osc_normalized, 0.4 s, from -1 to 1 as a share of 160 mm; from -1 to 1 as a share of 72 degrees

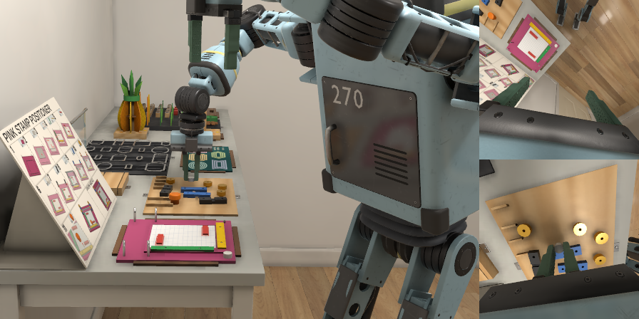R 204 -520 863, 0 0 -100, -87 50 0, 17. L 430 -43 1228, 0 0 -100, 0 100 0, 110. Base. Camera 978 879 1325, -54 -81 -25, -84 55 4

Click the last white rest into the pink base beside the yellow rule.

[0.107, 0.487, 0.084, 0.000, 0.000, 0.000, 1.00, 0.000, 0.000, 0.000, 0.000, 0.000, 0.000, -1.00, 0.000, 0.000, 0.000]
